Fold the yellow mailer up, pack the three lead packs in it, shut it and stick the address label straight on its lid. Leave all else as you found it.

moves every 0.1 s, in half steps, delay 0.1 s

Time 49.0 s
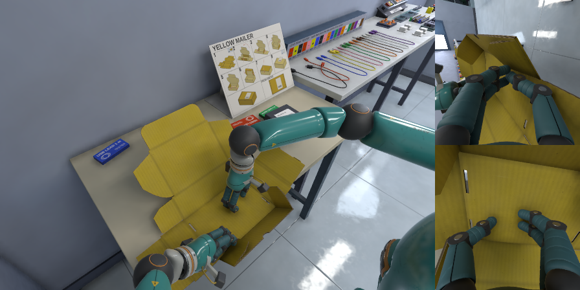C543 R515650360499600499439499421036t500473645i512526647m488526647e587594381 L508647327562556556459583463000t500506644i512497646m488497646e487579231

L422502541
Rm500505501 L404500538500498500500
L401500519499494502500
L402498490497492503500
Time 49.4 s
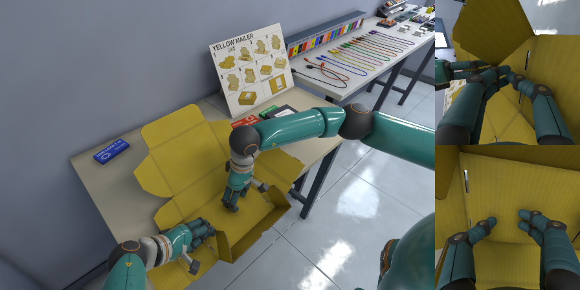C543 R515650360499600499439499421036t500473645i512526647m488526647e587594381 L492647333561556556459583462000t500506644i512497646m488497646e484578241

L404496466492490508500
L407496457488490514500
L408494460485490515500
L413492496486492512500
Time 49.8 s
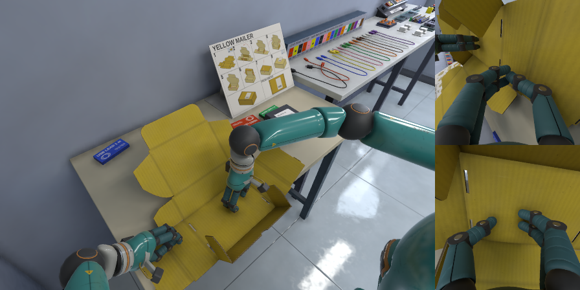C543 R515650360499600499439499421036t500473645i512526647m488526647e587594381 L473647328554562556457578455000t500506644i512497646m488497646e483579242

L417494539491496507500t500499499m500501499
L423498565
Ri500506501 L435498577500500500500t500499500
L471500579512500492500m500501500
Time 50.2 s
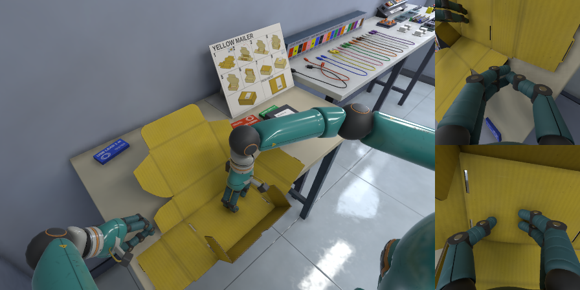C543 R515650360499600499439499421036t500473645i512526647m488526647e587594381 L453645335549569553454572448000t500506644i512497646m488497646e480581256

Ri500506502 L509506571522500483500
Ri500506502 L535510525519498486500e499508493
L549510481510498491500
Rm500505502 L554504458
